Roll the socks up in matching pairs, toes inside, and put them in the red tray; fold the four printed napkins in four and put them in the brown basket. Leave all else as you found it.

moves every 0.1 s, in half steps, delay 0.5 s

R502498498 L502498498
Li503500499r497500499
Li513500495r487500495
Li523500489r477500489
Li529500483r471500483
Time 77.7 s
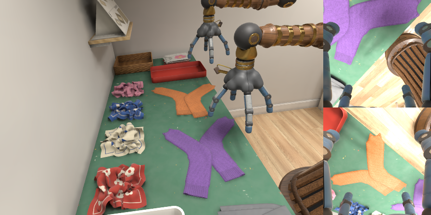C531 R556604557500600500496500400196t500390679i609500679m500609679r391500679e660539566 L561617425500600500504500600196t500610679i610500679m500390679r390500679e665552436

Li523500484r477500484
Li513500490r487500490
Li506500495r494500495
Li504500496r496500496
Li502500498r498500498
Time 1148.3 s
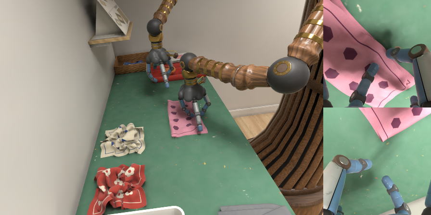C531 R484625535500600500403500475039t500471678i646500657m500530678r354500658e540504608 L525653479509600500599491507028t500539679i646500657m500492678r361500661e584571399

L486500499
L486500497
L486500497e482490505
L486500497
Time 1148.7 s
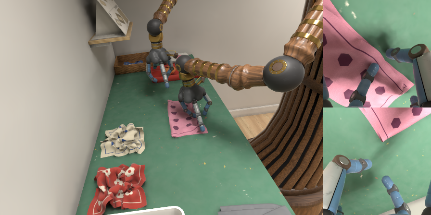C531 R484625535500600500403500475039t500471678i646500657m500530678r354500658e540504608 L527655480519598501598481507026t500539679i646500657m500494677r361500661e583571402

hold
L500498500
hold
hold
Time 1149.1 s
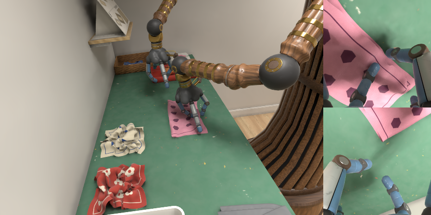C531 R484625535500600500403500475039t500471678i646500657m500530678r354500658e540504608 L523655480519598501598481507025t500539679i646500657m500495676r361500661e580569403

hold
hold
L502500500
L504502500
hold
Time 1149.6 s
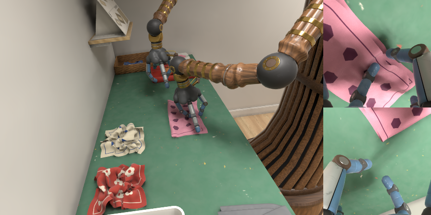C531 R484625535500600500403500475039t500471678i646500657m500530678r354500658e540504608 L522655479519598501598481507025t500539679i646500657m500495676r361500661e579569403

hold
L502502500499500508500
L502502500499500516500
L504502498499500520500
L502502498499500518500
L502502498499500510500
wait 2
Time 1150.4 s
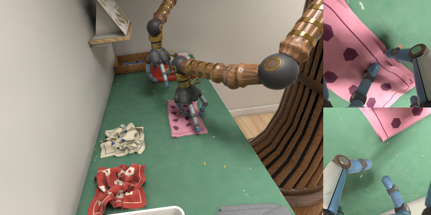C531 R484625535500600500403500475039t500471678i646500657m500530678r354500658e539504608 L522656479513599501599487507024t500539679i646500657m500496675r361500661e581570402

L500502500500500502500t500489501
Lt500491503
hold
hold
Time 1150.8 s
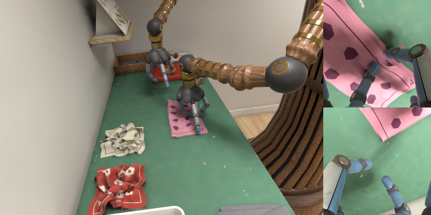C531 R484625535500600500403500475039t500471678i646500657m500530678r354500658e540504608 L522656479505600500600495507024t500539678i646500657m500496675r361500661e584571400

hold
hold
hold
hold
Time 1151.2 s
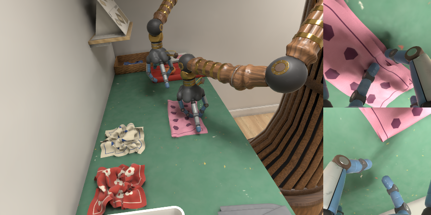C531 R485625535500600500403500475039t500471678i646500657m500530678r354500658e539504608 L522655479506600500600494507023t500535682i646500657m500493677r361500661e584571400

hold
L496496498
L496486498
L500486498
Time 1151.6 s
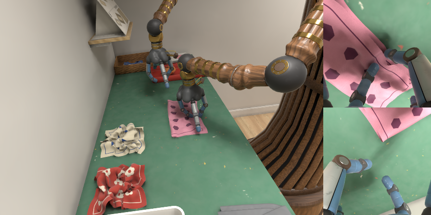C531 R484625535500600500403500475039t500471678i646500657m500530678r354500658e539504608 L522655479507600500600493507023t500535683i646500657m500493677r361500661e584571400

hold
hold
hold
hold
Lt500500497m500493501
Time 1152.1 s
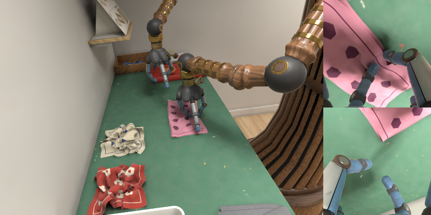C531 R484625535500600500403500475039t500471678i646500657m500530678r354500658e539504608 L521653479505600500600495507019t500531682i646500657m500493677r361500661e584571399

hold
Lt500500498m500493501
Lm500494501
hold
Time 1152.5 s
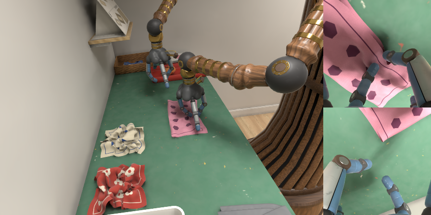C531 R484625535500600500403500475039t500471678i646500657m500530678r354500658e540504608 L521653479505600500600495507018t500530682i646500657m500493677r361500661e584571399

hold
hold
hold
hold
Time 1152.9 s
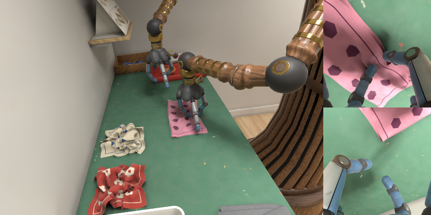C531 R484625535500600500403500475039t500471678i646500657m500530678r354500658e539504608 L521653479505600500600495507026t500530679i646500657m500485678r361500661e584571399

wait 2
L514502499498500506500
L524506500499500512500e519506487
L520508503
L508510501500500504500
L502508500
hold
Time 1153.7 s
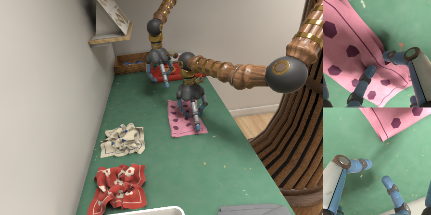C531 R484625535500600500403500475039t500471678i646500657m500530678r354500658e540504608 L521653479504600500600496507028t500530679i646500657m500483678r361500661e585571398

Lt500499500
hold
Lt500498500
Lt500491502
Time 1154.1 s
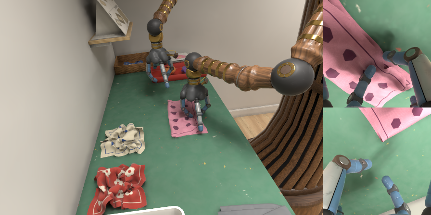C531 R484625535500600500403500475039t500471678i646500657m500530678r354500658e540504608 L524655480499600500600501507028t500530679i646500657m500483679r361500661e588572397

Lt500491502
hold
hold
L496508498
hold
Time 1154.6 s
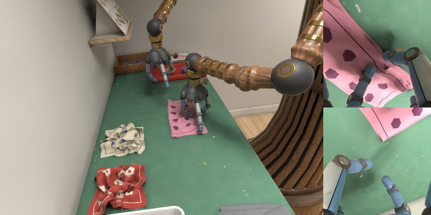C531 R484625535500600500403500475039t500471678i646500657m500530678r354500658e539504608 L525655480499600500600501507026t500529680i646500657m500483679r361500661e588572397

hold
hold
hold
hold
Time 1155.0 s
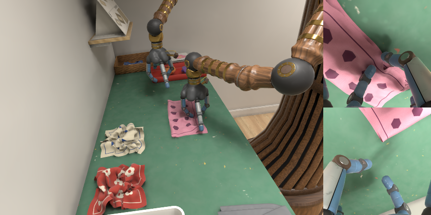C531 R484625535500600500403500475039t500471678i646500657m500530678r354500658e539504608 L525654480500600500600500507023t500526682i646500657m500483679r361500661e587572397

L496508498500498502500
L496508500500498500500
L496506500500500498500
L498506500500500498500
L500504500500500498500
L500502500500500498500
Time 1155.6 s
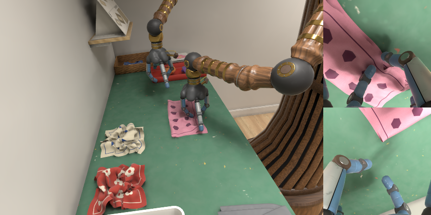C531 R484625535500600500403500475039t500471678i646500657m500530678r354500658e539504608 L525654480501600500600499508024t500526682i646500657m500483679r361500661e587572397

hold
Lt500497499
Lt500496499
Lt500494500
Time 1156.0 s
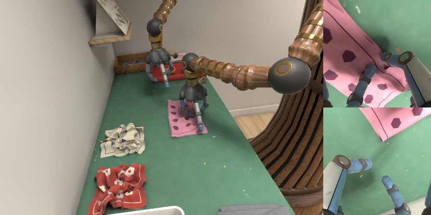C531 R484625535500600500403500475039t500471678i646500657m500530678r354500658e539504608 L525655480505600500600495507022t500524682i646500657m500483679r361500661e586571398

Lt500494500
hold
hold
hold
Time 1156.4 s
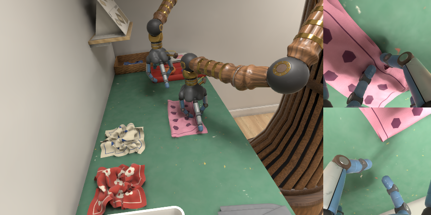C531 R484625535500600500403500475039t500471678i646500657m500530678r354500658e539504608 L524655480505600500600495508019t500521681i646500657m500483678r361500661e585571399

Lt500487495
Lt500478490
Lt500478487
Lt500493495
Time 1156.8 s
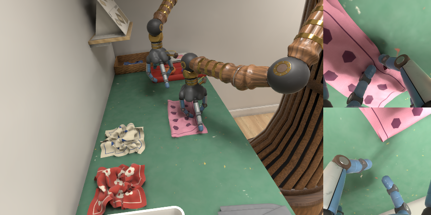C531 R484625535500600500403500475039t500471678i646500657m500530678r354500658e539504608 L525654480506600500600495508015t500517682i646500657m500483679r361500661e585571399

Lt500503500
L502500500t500505502
hold
hold
hold
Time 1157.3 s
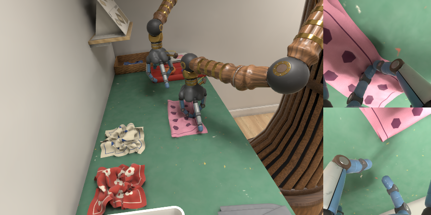C531 R484625535500600500403500475039t500471678i646500657m500530678r354500658e540504608 L524655480505600500600495508000t500498673i646500657m500483678r361500661e585571399

L502494500
L502488500
L502486500
L502486498
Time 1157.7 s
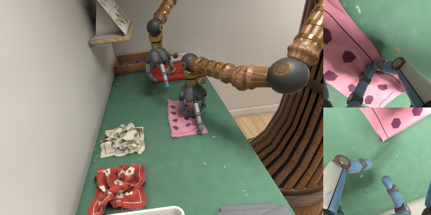C531 R484625535500600500403500475039t500471678i646500657m500530678r354500658e540504608 L524655480505600500600495508000t500503674i646500657m500483678r361500661e585571399

L502490498
hold
hold
L500500500500500502500t500514504r496500499
L498500500t500520504m500494500
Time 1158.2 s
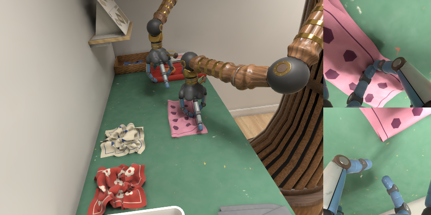C531 R484625535500600500403500475039t500471678i646500657m500530678r354500658e540504608 L524653480505600500600495508000t500503674i646500657m500483679r361500661e585571398

L498498498500500504500t500522503m500489500
Lt500519501m500484500r498500498
L500500498500500504500t500518501m500482501
L498500500t500514501m500485501
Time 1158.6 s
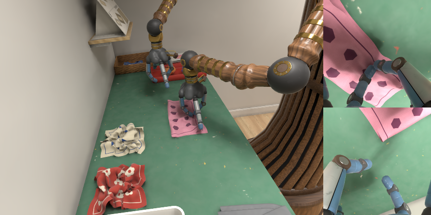C531 R484625535500600500403500475039t500471678i646500657m500530678r354500658e540504608 L524652480504600500600496508004t500506676i646500657m500483679r359500660e585571398

L498498500500500504500t500508500
L498498500
L500498500500500504500
L500498498
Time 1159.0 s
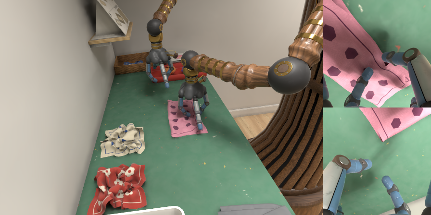C531 R484625535500600500403500475039t500471678i646500657m500530678r354500658e540504608 L523652480502600500600498508046t500533679i646500657m500468678r356500658e586571397

L500500498
hold
hold
hold
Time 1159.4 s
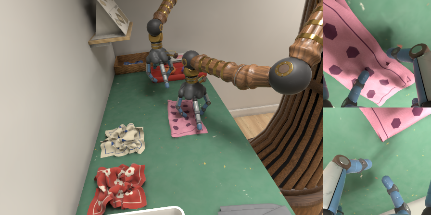C531 R484625535500600500403500475039t500471678i646500657m500530678r354500658e540504608 L523652480500600500600500508063t500541679i646500657m500459679r355500657e586571397

Lt500489500m500507501r502500501
hold
L502498500m500507501r502500501
Lm500507501r503500502
Lm500507500
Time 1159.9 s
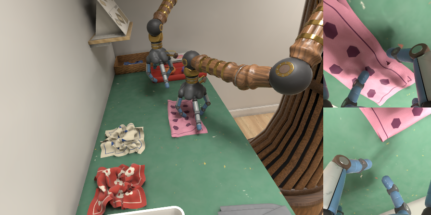C531 R484625535500600500403500475039t500471678i646500657m500530678r354500658e540504608 L522652480499600500600501508063t500541679i646500657m500459679r355500657e586571397

Lm500507500r502500501
Lm500507500
Lm500507500
Lm500508499
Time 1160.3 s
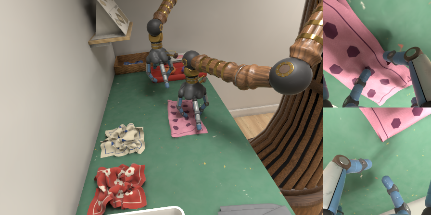C531 R484625535500600500403500475039t500471678i646500657m500530678r354500658e540504608 L522652480499600500600501508045t500530679i646500657m500466681r358500659e586571397

Lm500509498
Lm500508498
hold
hold
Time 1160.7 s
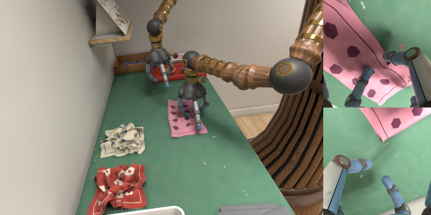C531 R484625535500600500403500475039t500471678i646500657m500530678r354500658e540504608 L522652480499600500600501508036t500530679i646500657m500475681r360500660e586571397

hold
hold
L503500492498500506500
L505502486499500510500
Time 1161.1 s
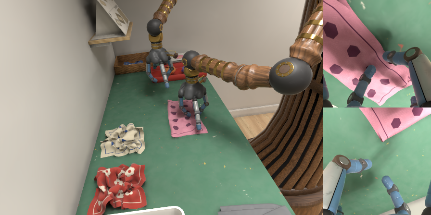C531 R484625535500600500403500475039t500471678i646500657m500530678r354500658e540504608 L522652480499600500600501508027t500530679i646500657m500484679r360500660e586571397

L507502484499500512500e515500481
L505502486499500512500
L503504490499500508500
L504504498500500504500
L502506500500500504500
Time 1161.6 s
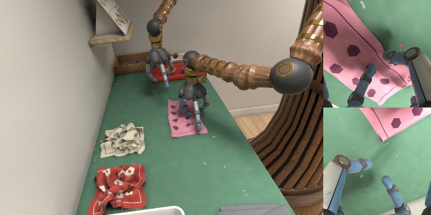C531 R484625535500600500403500475039t500471678i646500657m500530678r354500658e540504608 L522652479496600499600504508026t500530679i646500657m500485679r360500660e588572395

L502506500
hold
hold
L498502498
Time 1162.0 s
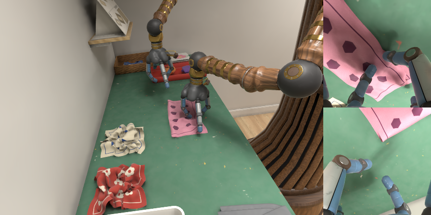C531 R484625535500600500403500475039t500471678i646500657m500530678r354500658e540504608 L523653476489599499599511507026t500530679i646500657m500485679r360500660e591572393

L496502498
L494502498500500500500
L492502499
L490502497500500500500t500498501
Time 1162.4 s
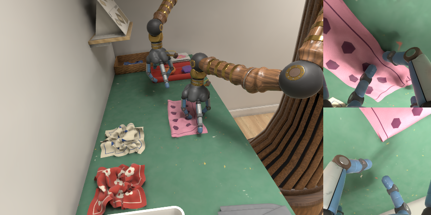C531 R484625535500600500403500475039t500471678i646500657m500530678r354500658e540504608 L523654476488599499599512508025t500530678i646500657m500485679r360500660e592572392

L490502497t500497501
L492502499500500500500t500496500
L492504499
Lt500496498
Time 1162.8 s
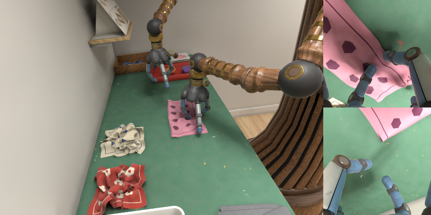C531 R484625535500600500403500475039t500471678i646500657m500530678r354500658e539504608 L521654476489599499599511507026t500531679i646500657m500485679r360500660e591572393

Lt500498497
L498502498t500499497
Lt500502498
Lt500503501
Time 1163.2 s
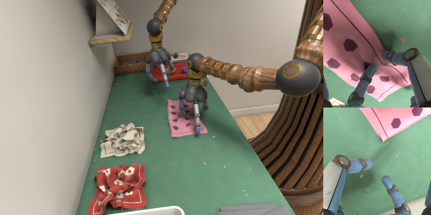C531 R484625535500600500403500475039t500471678i646500657m500530678r354500658e539504608 L520654476491600499599510507025t500529680i646500657m500485679r360500660e589572394

Lt500502502
hold
L502498500t500501502
L502498500t500501502
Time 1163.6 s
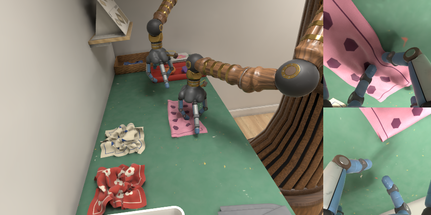C531 R484625535500600500403500475039t500471678i646500657m500530678r354500658e539504608 L519655476490599499599510507024t500528677i646500657m500485679r360500660e589572394

Lt500501502
hold
Lt500502501
L500502500500500498500t500503500
L498502500499500492500t500504500
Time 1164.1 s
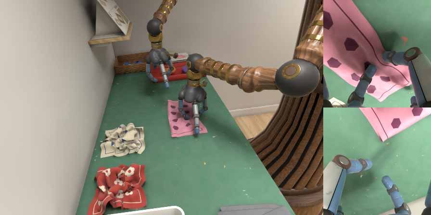C531 R484625535500600500403500475039t500471678i646500657m500530678r354500658e539504608 L519654476490599499599510507025t500529678i646500657m500485679r360500660e589572394

L498504500501500488500t500505499
L498504498501498488500
L500500498501500490500t500502499
Lt500498500
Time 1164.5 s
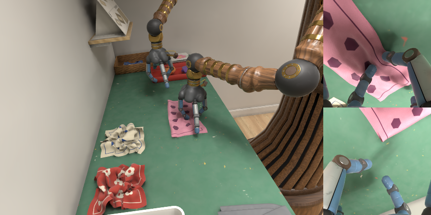C531 R484625535500600500403500475039t500471678i646500657m500530678r354500658e539504608 L519654476490600499599510507024t500529679i646500657m500485679r360500660e589571394

L502500500t500497501
hold
hold
hold
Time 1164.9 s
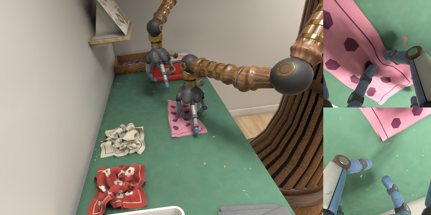C531 R484625535500600500403500475039t500471678i646500657m500530678r354500658e539504608 L519655476499600500600501507029t500533678i646500657m500485679r360500660e586571397

Lt500490502
hold
Lt500490501
Lt500487498
Lt500485497
